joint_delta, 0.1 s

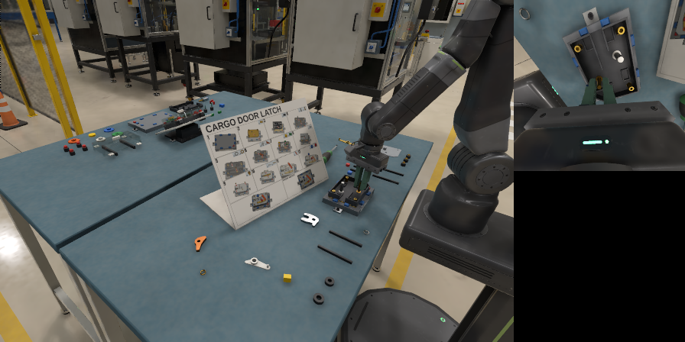R joints -30 22 124 0 34 -45, 328 80 54, 0 0 -100, 97 -25 0, 12. Torso joints 487. Base. Camera 141 887 553, 51 -69 -52, -80 -60 2

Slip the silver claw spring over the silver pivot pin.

R500487497500515500510 B500500500
